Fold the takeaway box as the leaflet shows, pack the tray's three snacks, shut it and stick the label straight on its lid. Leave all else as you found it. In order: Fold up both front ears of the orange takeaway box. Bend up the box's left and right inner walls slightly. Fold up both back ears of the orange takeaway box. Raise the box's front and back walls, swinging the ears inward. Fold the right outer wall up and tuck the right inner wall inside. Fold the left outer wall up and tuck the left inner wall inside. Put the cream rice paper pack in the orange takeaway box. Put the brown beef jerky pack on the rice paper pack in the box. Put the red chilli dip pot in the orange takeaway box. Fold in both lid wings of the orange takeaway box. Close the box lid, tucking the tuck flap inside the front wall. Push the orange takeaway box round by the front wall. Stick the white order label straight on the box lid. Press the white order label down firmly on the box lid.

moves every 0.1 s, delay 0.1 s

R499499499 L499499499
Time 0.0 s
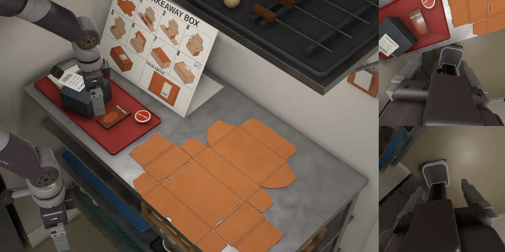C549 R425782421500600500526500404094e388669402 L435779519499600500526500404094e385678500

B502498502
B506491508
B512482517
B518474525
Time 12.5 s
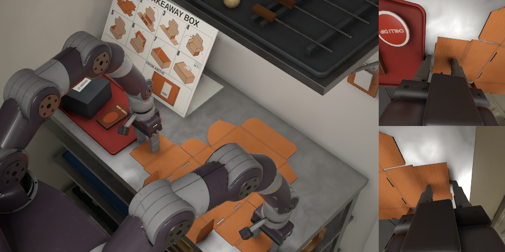C549 R548829439495600506570508429051e518715411 L469829520506600495569492428051e441715493

R495496504 L504497494
R496489503 L503490496498500499500
R495483503 L503482495
R492480505 L504480492
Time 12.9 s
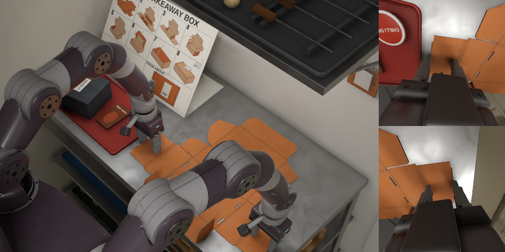C549 R547826440495600506569508428052e517712411 L470827519505600494569492428052e441711491

R490480508 L507481489
R488483510 L510483488
R486486512 L512486486
R486490512 L513490485
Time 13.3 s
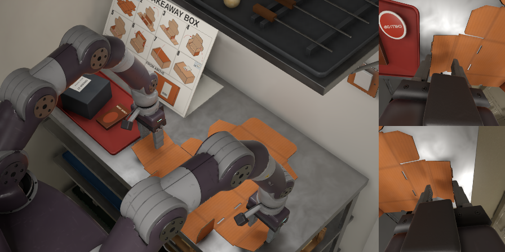C549 R544817443496600506569507428052e513706412 L473818516505600495569493428052e441705487

R487496511 L512495486
R490501508 L508501490
R499508499 L499509499
R508515489 L490516508
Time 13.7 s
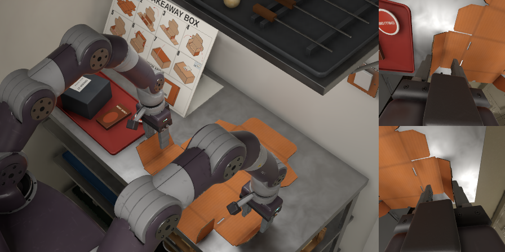C549 R541814447496600505569507428051e511705413 L476814512505600495570493428051e443704486

R512520485 L486521512
R512520485 L486521513
R510512487 L488512510
R510502492 L492501509
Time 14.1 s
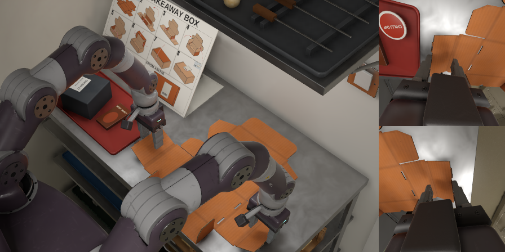C549 R547822441495600506569508429050e516710410 L470822519505600494569492428050e440709491

R513494507 L507493513
R518491525 L525491518
R517494537 L537495516
R511500541 L542500510
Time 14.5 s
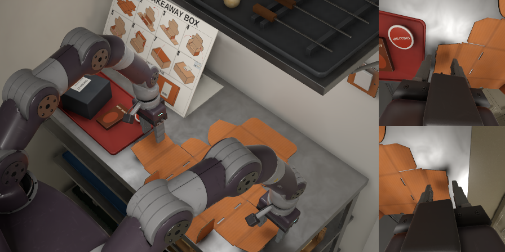C549 R553819447494600506569509428050e518715414 L477820525506600493569491429050e443714492

R504505541 L542505502
R497508538 L538508496
R491510529 L528510491
R489511519 L518511488
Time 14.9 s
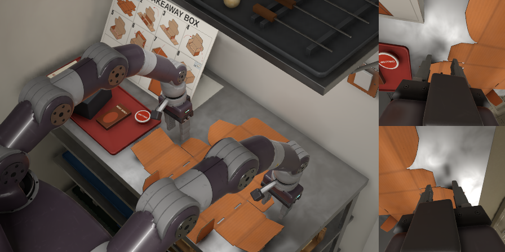C549 R555822465494600506569509428050e517725422 L494823526505600493569491428050e451725490

R491508510 L510508490
R494504504 L505504494
R497501502 L502501497
hold
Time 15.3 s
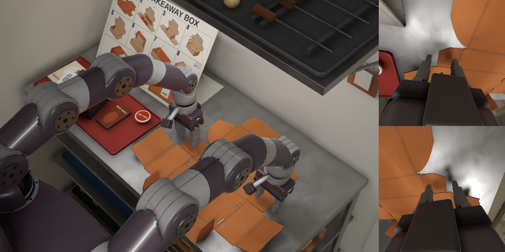C549 R551825469494600506569509428050e516728424 L499826522506600493569491429050e453728489

hold
L499499499
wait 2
R498503501 L500503497
R497507502 L502507496
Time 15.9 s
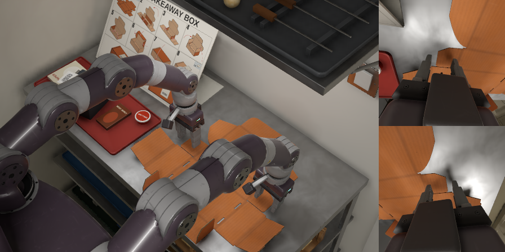C549 R552826469494600507569509428050e515729424 L499826522506600493569491429050e453728489

R497507502 L502507496
R497504502 L501505497
R496503502500500500500 L501503497
R496503502 L502503496
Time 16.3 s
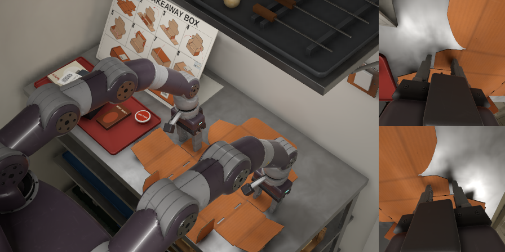C549 R551828470494600507569509428050e515731425 L500829521506600493569491428050e454730488

R495503503 L504504494
R494502504 L505503493500500499500
R495497503 L505497494
R497490502 L504491495
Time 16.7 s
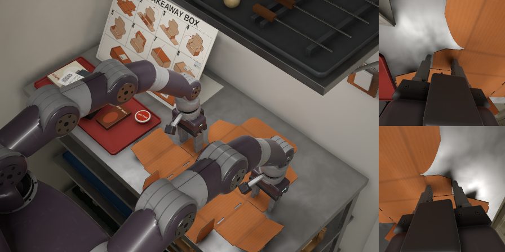C549 R549828472495600506569507428050e514731426 L501829520505600495569493428051e455730487

R496484503 L504484495
R492481504 L504481492
R489481507 L507481490
R490484508 L507484490
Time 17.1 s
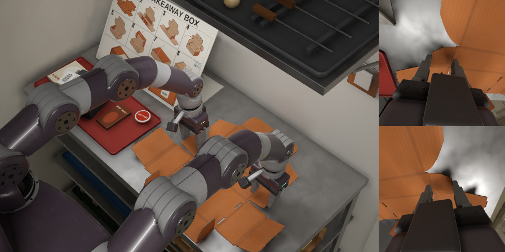C549 R548822473495600506569507428052e513725426 L502822519506600495569493428052e455724486

R498496500 L500495498
R506507491 L492507507
R509515489 L490515510
R507518492 L492518507
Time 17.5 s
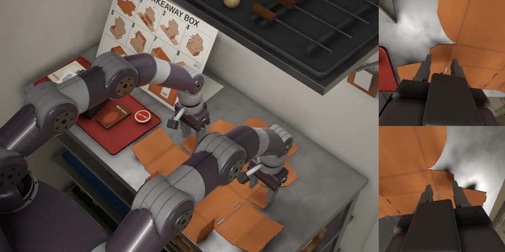C549 R549822472494600506569508428050e514726425 L502822520506600494569492428050e454726487

R501515497 L496515500
R496508501 L502508495
R493496504499500499500 L505496493501500501500
R493486505498500498500 L505486493502500501500
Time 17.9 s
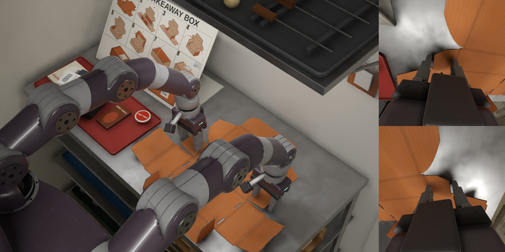C549 R549827471494600506569509428050e514729426 L501828520506600494569491428050e455729487

R491482507498500498500 L506482492502500502500
R489484510498500497500 L509484489502500503500
R487488512497500497500 L512487486503500503500
R485492514497500498500 L513492485503500502500
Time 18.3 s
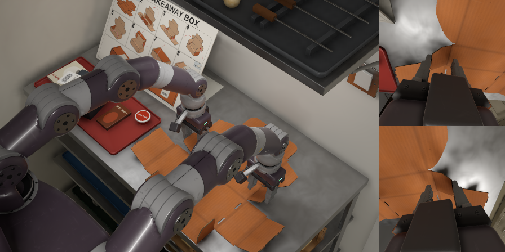C549 R546820475499600502569502428050e510725429 L504821516502600498569497428051e458724482

R485495514498500499500 L514495485
R485497514500500500500 L514497485
R486499512503500503500 L512499486497500498500
R488500511506500505500 L511500487494500495500
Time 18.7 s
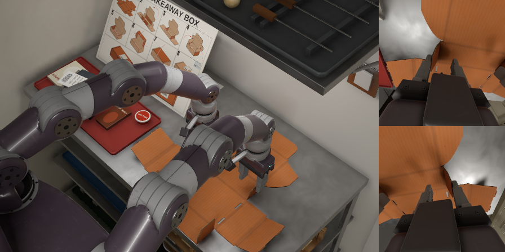C549 R540819481499600500569500428050e506726432 L511819510501600500569499428050e461725479

R488501511508500507500 L510502488493500493500
R488503511508500508500 L510504488492500491500
R489507510509500508500 L510507489492500491500
R490510508509500508500 L508509490492500492500
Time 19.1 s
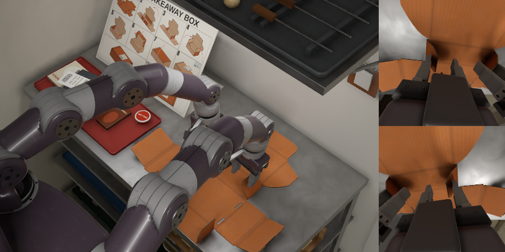C549 R535820487489599511569516429050e507727431 L516821505511599489569484429050e460726480

R492511505508500508500 L505510493492500493500
R495511503507500507500 L503511496493500493500
R498509501505500505500 L501509497495500494500
R499506499504500503500 L500506498497500496500
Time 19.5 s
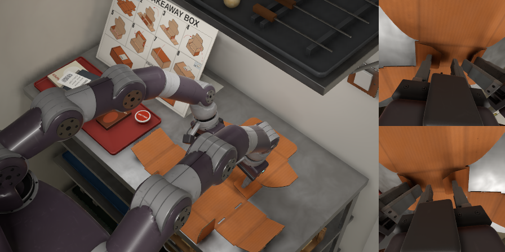C549 R532825489479595522566531432050e510732430 L518825502521595478566469432050e459731483

R499505499502500502500 L499506499498500498500
R500505499 L499505499
R502496496498500499500 L496496502501500502500
R506485492496500496500 L492486506503500504500
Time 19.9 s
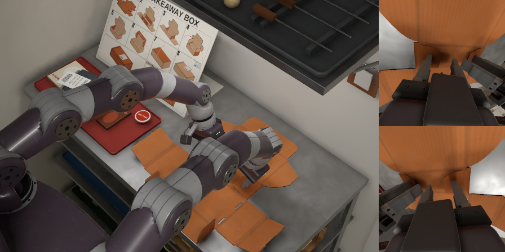C549 R533825489477594524566533433049e510732430 L518825503524594476565467432049e458731483

R514480483494500495500 L484479514505500505500
R519479477494500494500 L476477519507500506497
R515478482494500494500 L475472511508500508500
R508477490495500494492 L476468498507500509487
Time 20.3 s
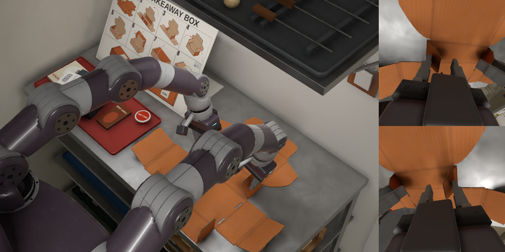C549 R539817482484597516568523430050e511723427 L510817509516598484568478430047e455719483

R503480493495500494500 L471479484505500509500
R501485493496501493484 L466493474502500508488
R500492492498501492500 L463500471500501508500
R499498492499500492484 L462502470500501508488
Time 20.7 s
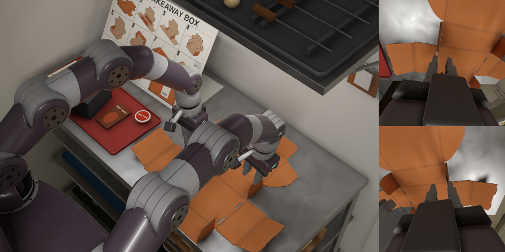C549 R541810479494599511569512428027e508715427 L498810502504599490569490429022e452706477

R498502491499500492500e496497500 L462502469500500507500e497481489
R497503491499500492495 L464501470500500507496
R498501493500500493500 L469501475500501506500
R498501495500500495495 L477501481499501505495
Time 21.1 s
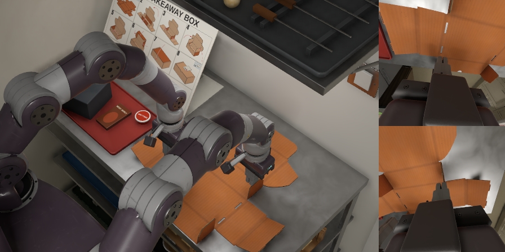C549 R540811476506599509570503428002e504711426 L482811490494599491570497428002e450698472

R498500497500500497500 L485500488
R499500498 L492500493500500502500
L496500497
hold
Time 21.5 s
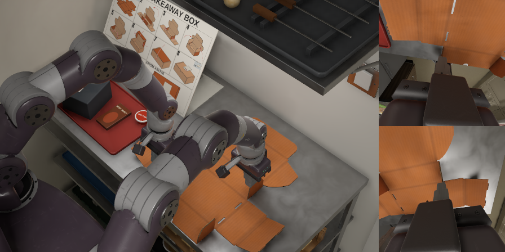C549 R540811475510599510570500428000e503710425 L476812485491599491569500428000e450697471

L499499499
hold
hold
R501502496500500499500 L499503500
R502505494 L499507502500499501500
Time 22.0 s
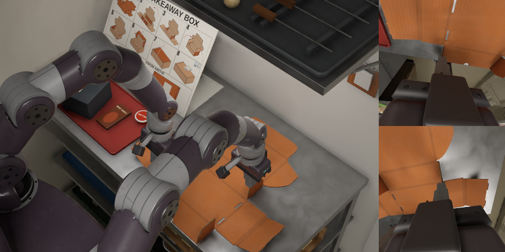C549 R540812474510599509570500428000e503711425 L476813485490599491569500428000e450697471

R501506495 L500508502
R499505497 L501506501500500500500
R497505497 L502506502
R496506496 L502509503
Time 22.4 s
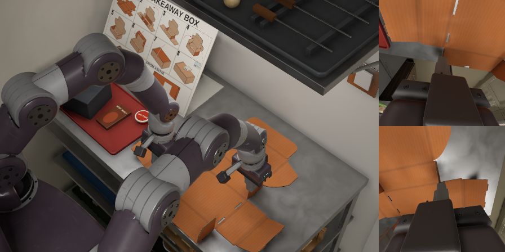C549 R541814472511599510570500428000e504711425 L477814486490599490570500428000e451699472

R493507493 L505509505
R491506492 L508510508
R490505492 L511510510
R490503494 L514511511
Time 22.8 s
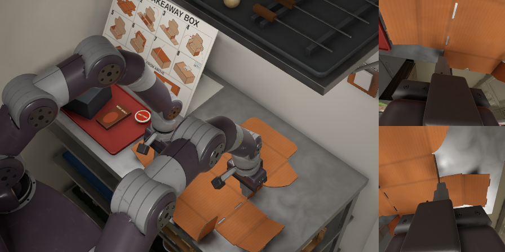C549 R537816469511599510570500428000e502710424 L479814489488599489570500428000e452702474

R491501495 L513512510
R493501495 L512513509
R496501498 L510516508
R498501499 L507518506
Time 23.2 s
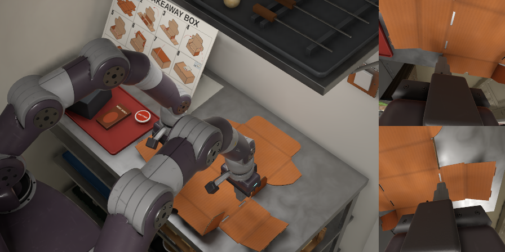C549 R533816467511599510570500428000e501708424 L485814493488599489570500428000e454705475

R498501500 L503518503
R498500500 L499515500
R498499499 L496508500
L498502499500500498500
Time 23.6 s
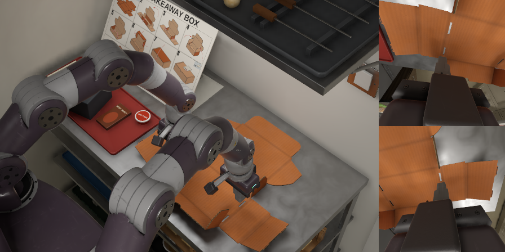C549 R533817467510599509570500428000e501708424 L487815495489599490570500428000e454706476

L514504485502500494500
R498499498 L531508471503500490500
L535515467500500490500
R498500497 L531524472497500493500
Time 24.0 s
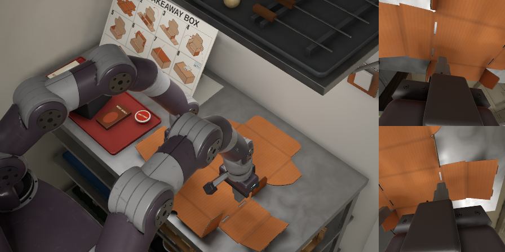C549 R533817466510599509570500428000e500708423 L497819485500600491569494428000e458708470

R498501498 L521528483497499495500
R498501499 L510525492498500496500
R497501498 L503518497
R496501497 L500511498
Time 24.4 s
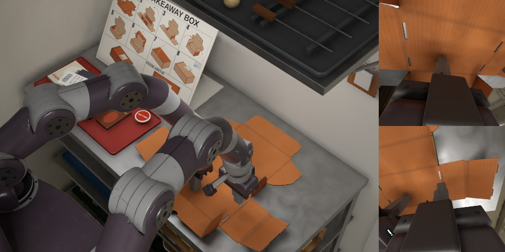C549 R532817465510599509570500428000e500707423 L503829481504599488569488429000e462717469

R496503496
R497505496 L499510499499500501500
R497505496
R497504497
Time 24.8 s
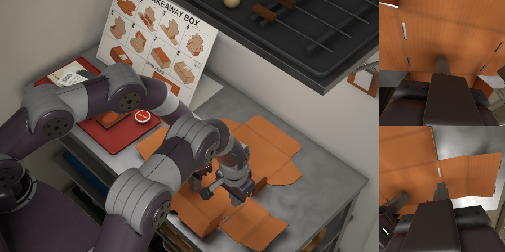C549 R530819463511599510570500428000e500708423 L503829481505599488569488429000e462717470

R498502499
R501500501
R504496504
R507492506
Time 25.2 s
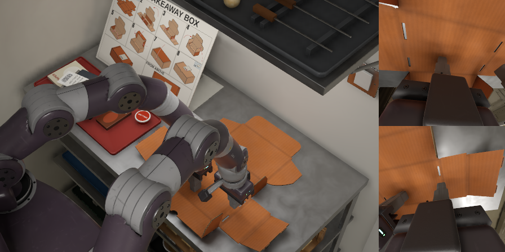C549 R530819464511599510570500428000e500708423 L503829481505599488569488429000e462718470

R508491507
R509491508
R508492507
R506492505
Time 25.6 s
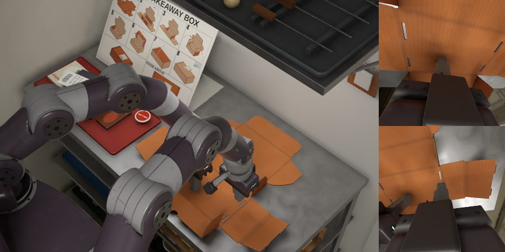C549 R533815467510599509570499428000e501707423 L503829481505599488569488429000e462717470

R508487505
R511483507499500502500
R517486514497500503500
R522492520496500504500
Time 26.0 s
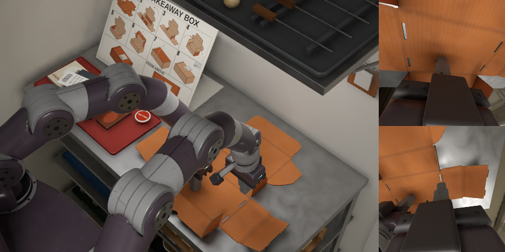C549 R538809470508599508570500428000e503707424 L503829481505599488569488429000e462718470

R520496519496500504500
R515497514497500503500
R509498509
R505499505499500500500
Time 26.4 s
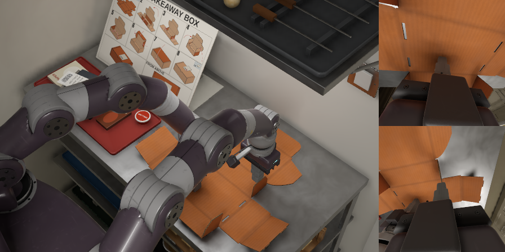C549 R545807477503600503570500428000e507716428 L503829481505599488569488429000e462717470

R503499503
hold
R501500501
hold
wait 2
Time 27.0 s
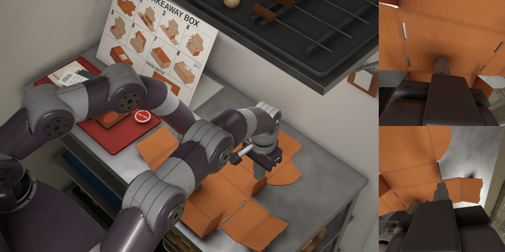C549 R545807477504600502570499428000e507717428 L503829481505599488569488429000e462717470

hold
R501501501
R502501501
hold
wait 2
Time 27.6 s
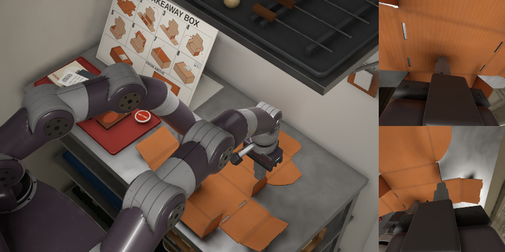C549 R546807478504600502570499428000e507717428 L503829481505599488569488429000e462717470

R498508497500500502500
R495515493499500503500
R496514494
R498509497
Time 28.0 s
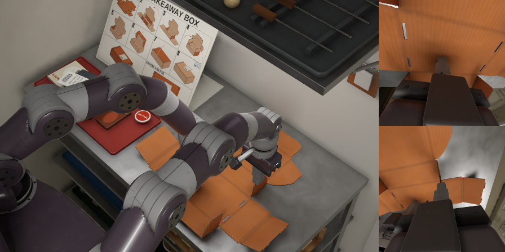C549 R544812476501600501570500428000e508719428 L503829481505599488569488429000e462717470

R498508498
R498507499
R498506498
R497507497
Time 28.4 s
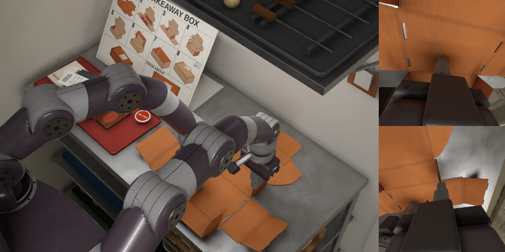C549 R544814475501600502570500428000e508720428 L503829481505599488569488429000e462718470

R494507494501500499500
R491507491502500498500
R489508489502501498500
R487509488501500499500
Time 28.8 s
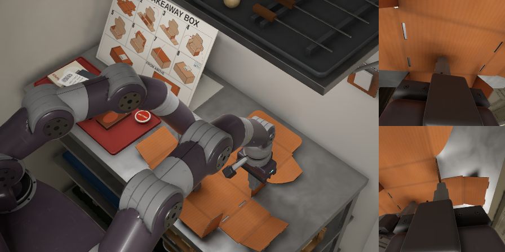C549 R542813473506600507569501428000e506714426 L503829481505599488569488429000e462718470

R486511487500500499500
R487512488500500499500
R490512491
hold
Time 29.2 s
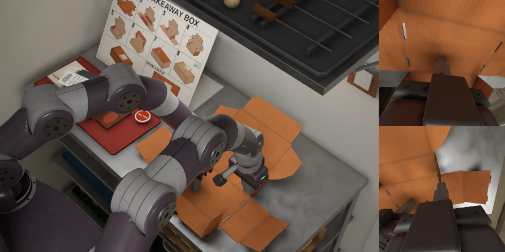C549 R538813470511599511569501428000e503709424 L503829481505599488569488429000e462718470

hold
hold
R495513494498500502500
R492515492499500501500
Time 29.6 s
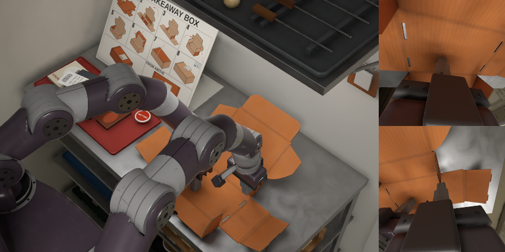C549 R537814470511599511569501428000e503709424 L503829481505599488569488429000e462718470

R491516491
R492517491
R494517492
R496518493
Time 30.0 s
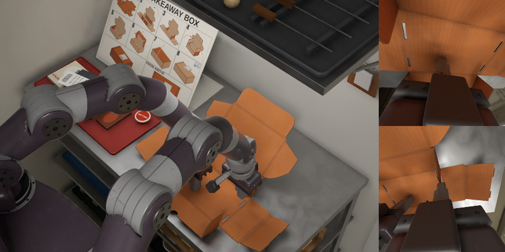C549 R534815467511599512569501428000e501708423 L503829481506599489569488429000e462718470

R498517496
R499517497
hold
R504509503
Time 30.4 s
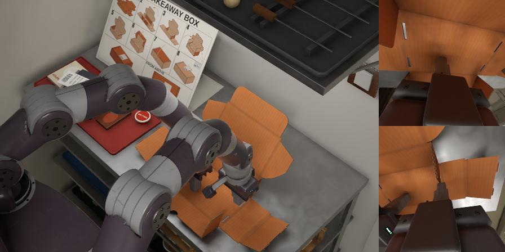C549 R532818465510599511569501428000e501709423 L503829481506599489569488429000e462718470

R507504507
R510501509
R512499510499500501500
R511499510
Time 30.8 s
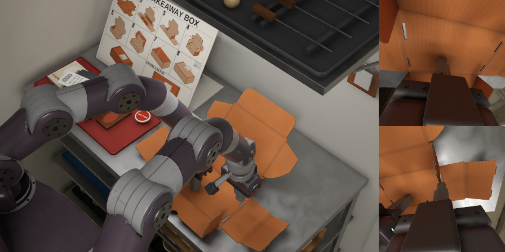C549 R535815467510599510570501428000e502709424 L503829481506599489569488429000e462718470

R508499507498500502500
R508496506498500502500
R514489511498500501500
R520482518
